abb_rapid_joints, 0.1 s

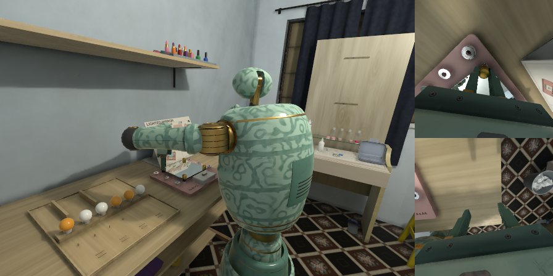R joints 80 62 -58 117 135 -134 82, 457 -305 144, 0 -1 -100, 34 -94 1, 62. L joints 95 37 -91 94 114 -103 140, 544 179 55, 1 1 -100, 76 -65 0, 22. Torso joints 231. Base. Camera -356 683 500, 71 -65 -26, -67 -74 5
T_ROB_R: MoveAbsJ [80.1,61.7,-57.8,117.3,135.1,-133.8,81.6], vmax, fine, tool0;
T_ROB_R: g_MoveTo 61.6;
T_ROB_L: MoveAbsJ [95.0,36.8,-90.9,94.4,114.5,-102.5,139.7], vmax, fine, tool0;
T_ROB_L: g_MoveTo 21.9;
Set_torso [231.2];
Set_base [0.0,0.0,0.0];

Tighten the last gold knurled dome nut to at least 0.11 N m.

T_ROB_L: MoveAbsJ [94.2,36.8,-89.7,94.3,114.4,-103.4,130.8], vmax, fine, tool0;
T_ROB_L: g_MoveTo 14.9;
